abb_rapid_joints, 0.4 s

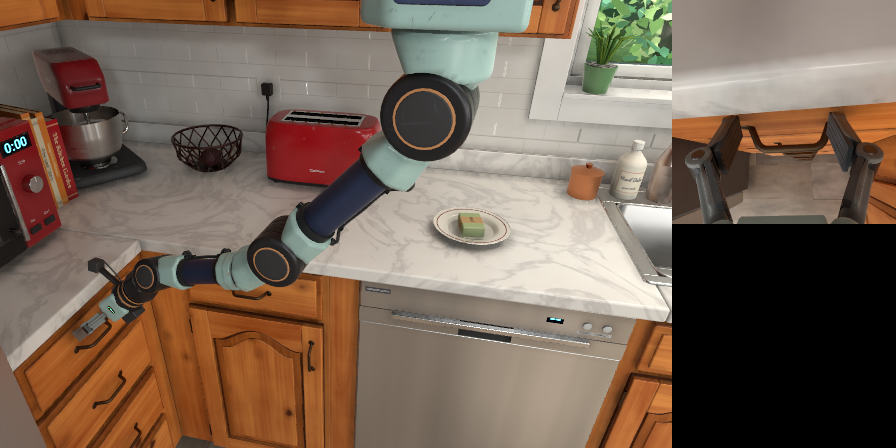R joints 7 34 40 22 -27 161, 684 -43 80, 76 8 -64, 0 -99 -13, 78. Torso joints 400. Camera -15 637 800, 19 -85 -50, -98 -22 1
MoveAbsJ [6.9,34.0,40.3,22.4,-26.8,160.8], vmax, fine, tool0;
g_MoveTo 78.5;
Set_torso [399.5];

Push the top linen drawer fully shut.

MoveAbsJ [6.6,38.2,32.5,25.1,-22.8,157.5], vmax, fine, tool0;
g_MoveTo 77.6;
